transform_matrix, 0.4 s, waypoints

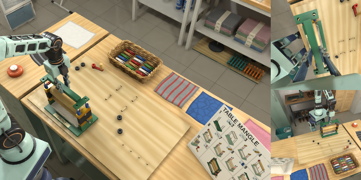R 353 -43 250, -1 0 -100, 95 -32 0, 27. Base. Camera -270 -619 1253, 58 20 -79, 37 -93 3
matrix: 0.318 0.948 -0.006 0.353 0.948 -0.318 -0.004 -0.043 -0.005 -0.004 -1.000 0.250; gripper: 0.027
base: 0.000 0.000 0.000

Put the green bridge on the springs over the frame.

matrix: 0.319 0.948 -0.006 0.352 0.948 -0.319 -0.004 -0.043 -0.005 -0.004 -1.000 0.243; gripper: 0.017
